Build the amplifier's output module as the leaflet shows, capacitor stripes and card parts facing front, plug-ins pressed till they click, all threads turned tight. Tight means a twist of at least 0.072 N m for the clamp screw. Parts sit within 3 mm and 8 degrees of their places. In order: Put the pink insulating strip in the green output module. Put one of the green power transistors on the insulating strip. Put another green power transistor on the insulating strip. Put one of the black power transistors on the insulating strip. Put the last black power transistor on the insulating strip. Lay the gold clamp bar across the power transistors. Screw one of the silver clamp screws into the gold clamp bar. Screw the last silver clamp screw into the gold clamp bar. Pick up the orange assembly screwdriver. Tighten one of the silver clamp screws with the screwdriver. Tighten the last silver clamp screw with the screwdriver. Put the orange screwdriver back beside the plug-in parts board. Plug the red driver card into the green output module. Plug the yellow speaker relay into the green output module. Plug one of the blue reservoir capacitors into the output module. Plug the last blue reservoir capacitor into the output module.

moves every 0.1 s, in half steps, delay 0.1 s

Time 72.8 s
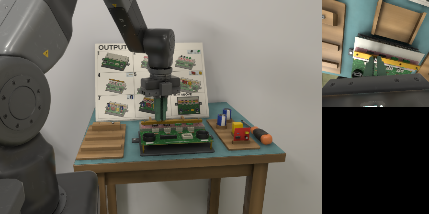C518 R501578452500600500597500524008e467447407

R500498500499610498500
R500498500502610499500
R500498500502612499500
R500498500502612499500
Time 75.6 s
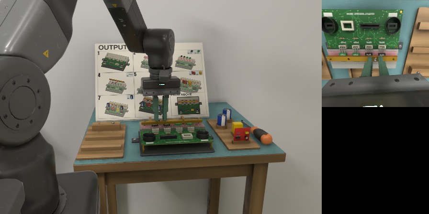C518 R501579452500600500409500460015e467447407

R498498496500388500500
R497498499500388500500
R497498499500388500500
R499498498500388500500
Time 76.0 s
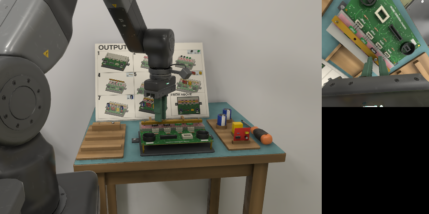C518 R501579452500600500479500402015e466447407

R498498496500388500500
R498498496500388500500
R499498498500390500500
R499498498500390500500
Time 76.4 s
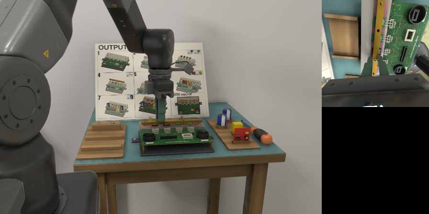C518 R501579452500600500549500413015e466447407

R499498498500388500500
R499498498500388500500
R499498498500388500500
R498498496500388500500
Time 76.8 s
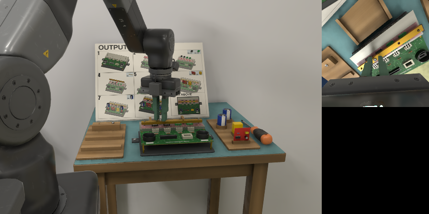C518 R501579452500600500597500477015e467447407

R496498497500388500500
R497498499500388500500
R499498498500388500500
R499498498500388500500
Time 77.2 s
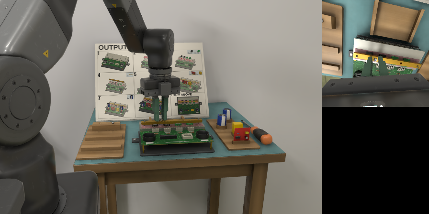C518 R501579452500600500582500557015e466447407

R499498498500388500500
R499498498500388500500
R499500498500388500500
R498498496502388499500
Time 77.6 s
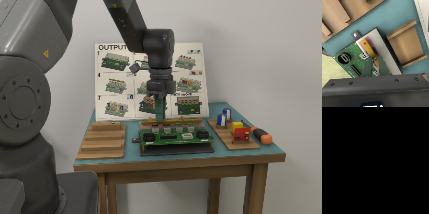C518 R501579452500600500513500599015e467447407

R496498497502390499500
R499498498500390500500
R500498500500388500500
R499498498500396500500
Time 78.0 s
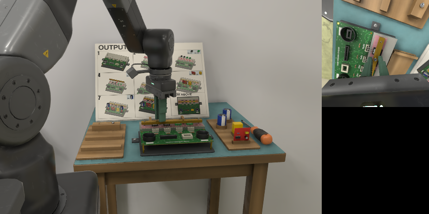C518 R501579452500600500436500577015e466447407

R498498496500434500500
hold
R499498498500496500500
hold
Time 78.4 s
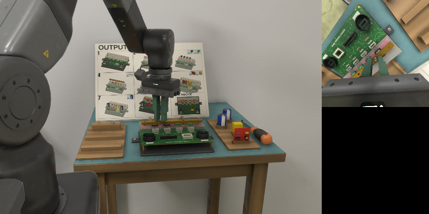C518 R501579452500600500416500555015e467447407

hold
R496498497500500500485
hold
R499498498
hold
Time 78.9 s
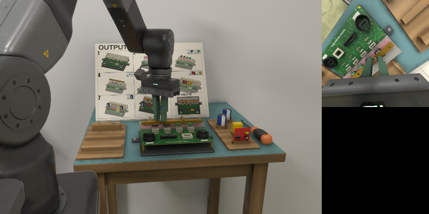C518 R501579452500600500416500555011e466447407

hold
hold
R499498498502508499500
R499498498502546499500
R499498498500588500500
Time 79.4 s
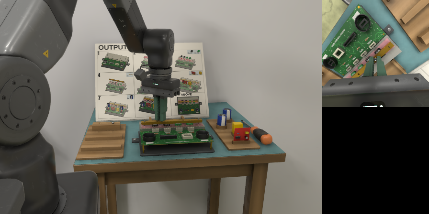C518 R501579452500600500420500560007e466447407

R499498498500608500500
R499498498500612500500
R499498498500612500500
R499498498500612500500
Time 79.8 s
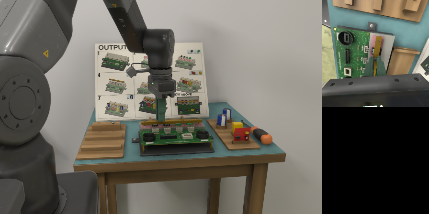C518 R501579452500600500497500600007e467447407

R499498498500612500500
R499498498500612500500
R499498498500612500500
R499498498500612500500
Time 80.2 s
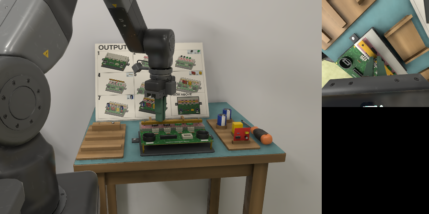C518 R501579452500600500564500577007e467447407

R500498500500612500500
R500498500500612500500
R500498500500612500500
R500498500500612500500
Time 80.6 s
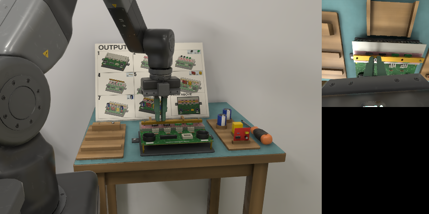C518 R501579452500600500600500504007e467447407

R500498500500610500500
R500498500500610500500
R500498500500612500500
R500498500501612497500
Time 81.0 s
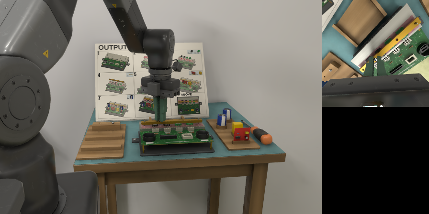C518 R501579452499600500571500429007e467447407

R500498500501612497500
R500498500502612499500
R500498500500612500500
R499498498500612500500
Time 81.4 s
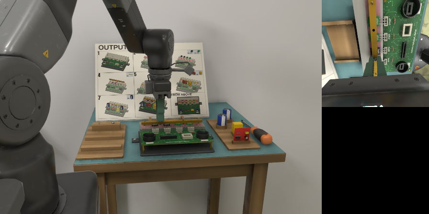C518 R501579452500600500495500400008e466447407

R499498498502612499500
R499498498502612499500
R499498498500612500500
R499498498500612500500
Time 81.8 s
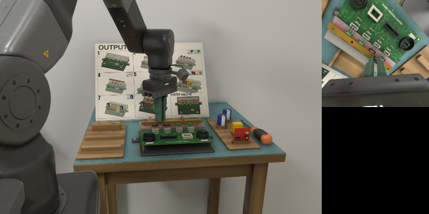C518 R501579452500600500423500437008e467447407

R499498498500612500500
R499498498500604500500
R499498498499566498500
hold
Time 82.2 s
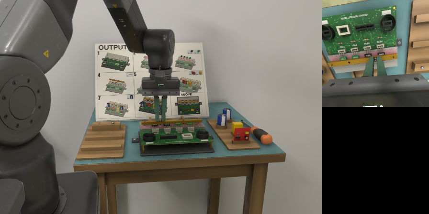C518 R501579452500600500400500508008e467447407

R499498498502504499500
hold
R499498498500500500500
hold
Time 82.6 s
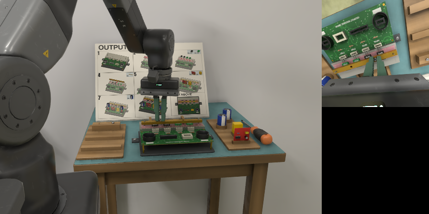C518 R501579452500600500401500513008e467447407

hold
R499498498500500500510
R499498498500500500507
hold
hold
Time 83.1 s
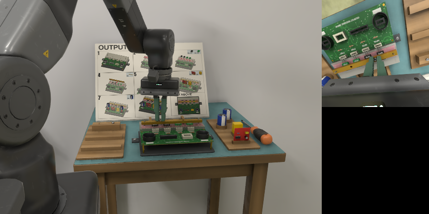C518 R501579452500600500401500513018e467447407

R499498498502492499500
R499498498502454499500
R498498496500414500500
R498498496500396500500
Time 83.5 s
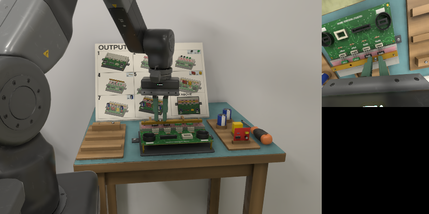C518 R501579452500600500401500490015e467447407

R499498498500392500500
R499498498500390500500
R497500499500390500500
R496500497500390500500
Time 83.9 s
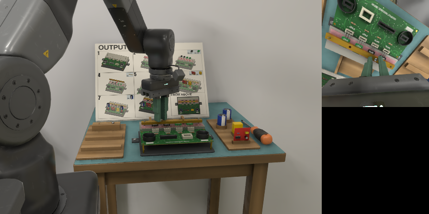C518 R501579452500600500439500421015e467447407

R498498496500392500500
R499496498500392500500
R499498498500390500500
R499498498500390500500
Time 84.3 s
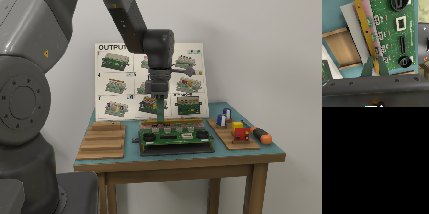C518 R501579452500600500515500401015e466447407

R499498498500392500500
R499498498500392500500
R497498499500390500500
R496498497500390500500
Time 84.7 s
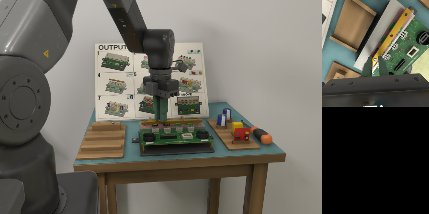C518 R501579452500600500582500443015e467447407

R498498496500390500500
R499498498500392500500
R499498498500400500500
R499498498500436500500
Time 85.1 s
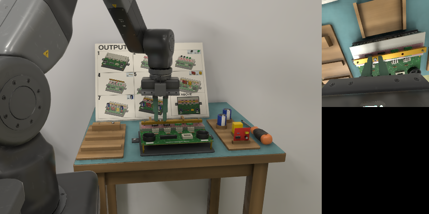C518 R501579452500600500598500519015e467447407

R499498498500476500500
hold
hold
R498498496502500499485
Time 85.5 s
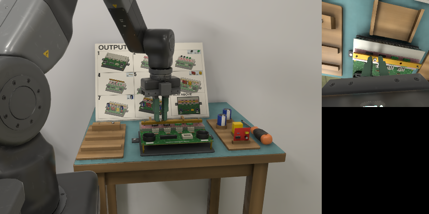C518 R501579452500600500592500538015e467447407

hold
hold
hold
hold
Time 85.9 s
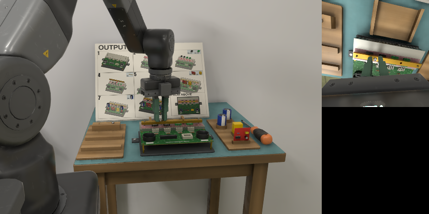C518 R501579452500600500592500538008e467447407

hold
R500498500500508500500
R500498500500546500500
R500498500500586500500
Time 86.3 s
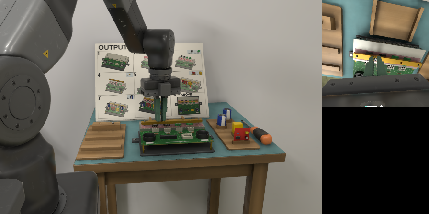C518 R501579452500600500597500525008e467447407

R500498500500606500500
R500498500500610500500
R500498500502610499500
R500498500501610497500
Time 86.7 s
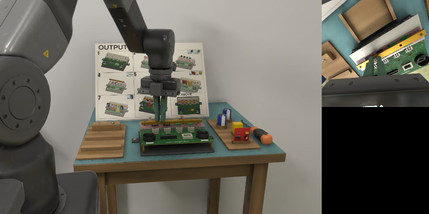C518 R501579452500600500580500440008e467447407

R500498500499610498500
R500498500500610500500
R500498500502610499500
R500498500502610499500
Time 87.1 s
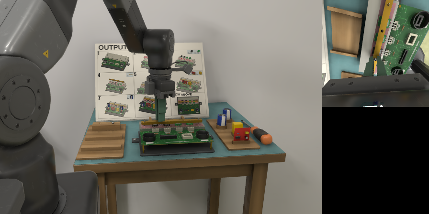C518 R501579452500600500522500402008e467447407

R500498500502610499500
R499498498502610499500
R499498498500610500500
R499498498500610500500
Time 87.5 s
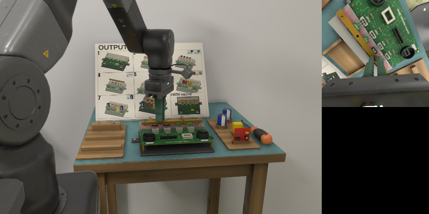C518 R501579452500600500444500417008e467447407

R499498498500610500500
R499498498500610500500
R499498498499610498500
R499498498499602498500
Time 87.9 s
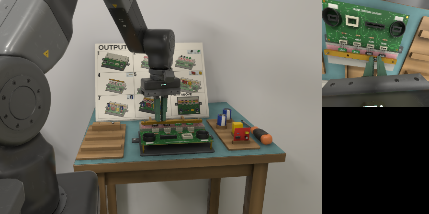C518 R501579452500600500401500484008e467447407

R500498500502564499500
R500498500502524499500
hold
hold
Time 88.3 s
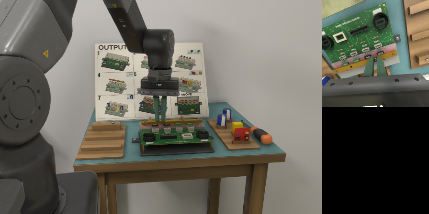C518 R501579452500600500401500513008e467447407

R500498500500500500515
hold
hold
hold
R496498497502498499500
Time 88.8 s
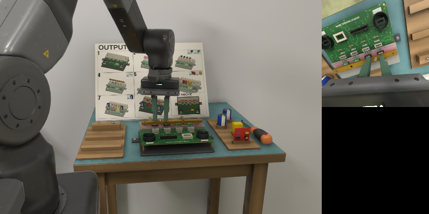C518 R501579452500600500401500513023e467447407

R495486498502494499500
R489472501500484500500
R476472505500458500500
R464482508500432500500
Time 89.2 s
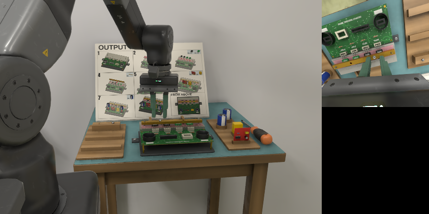C518 R498575453500600500400500498023e464445405

R459490511500418500500
R455496512500412500500
R453498513500410500500
R453498513500408500500
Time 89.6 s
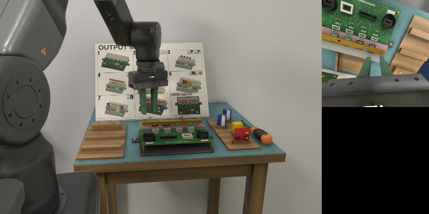C518 R489574456500600500421500438023e459444405

R453498513500408500500
R452500511500410500500
R452498511501410502500
R455498512501408502500
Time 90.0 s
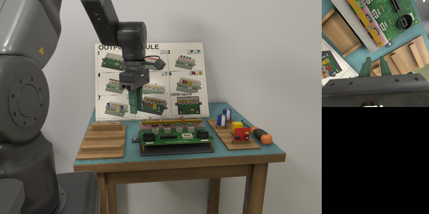C518 R479574459500600500478500402023e453443406

R455500512500408500500
R453502513500410500500
R455506512500410500500
R457512512500410500500
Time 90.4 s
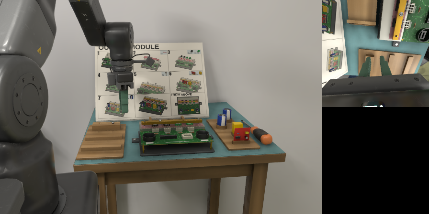C518 R469575462500600500544500410023e448444408

R461518512500412500500
R467522509500420500500
R476524505500442500500
R486524502501464502500
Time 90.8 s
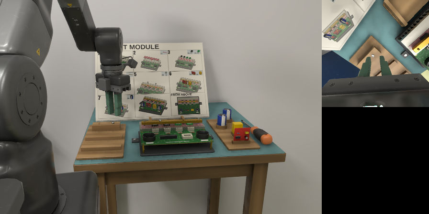C518 R462579464501600500585499448023e444447411

R494514501501484502500
R499504498500496500500
R499500498
hold
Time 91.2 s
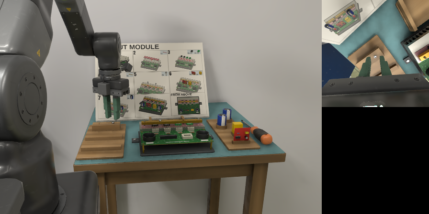C518 R462582464500600500589500455023e444448413

hold
hold
hold
R501498497
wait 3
R500508500
R500518500
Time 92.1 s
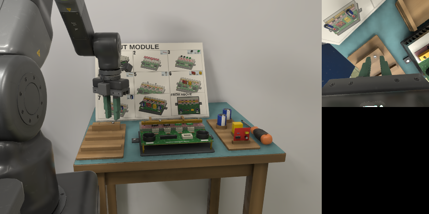C518 R462582464500600500589500454023e444449413

R500520500
R500514500
hold
hold
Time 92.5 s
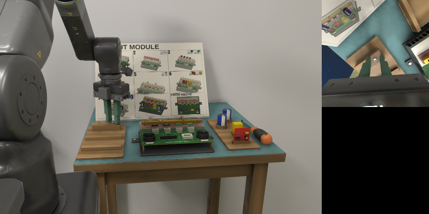C518 R462586465500600500589500454023e444451415

R499498498
hold
R499500498500500500478
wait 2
R499498498
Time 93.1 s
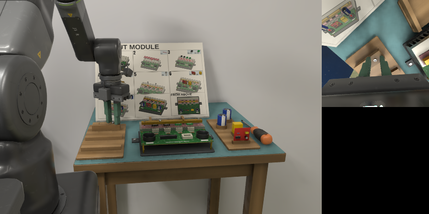C518 R462586465500600500589500454015e444451416

hold
hold
R499494498
R499478498
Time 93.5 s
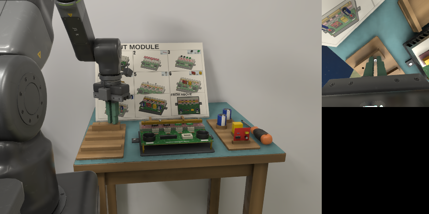C518 R462586465500600500589500454008e444451415

R501456497
R507428497500494500500
R517412494500484500500
R541434489500454500500
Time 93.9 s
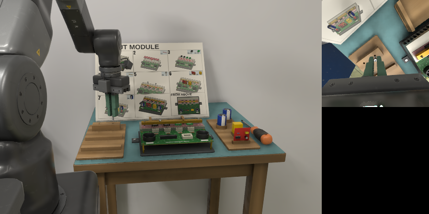C518 R463574465500600500590500457008e445443407

R568470485500424500500
R581492484500410500500
R583496483500408500500
R582498481499408498500
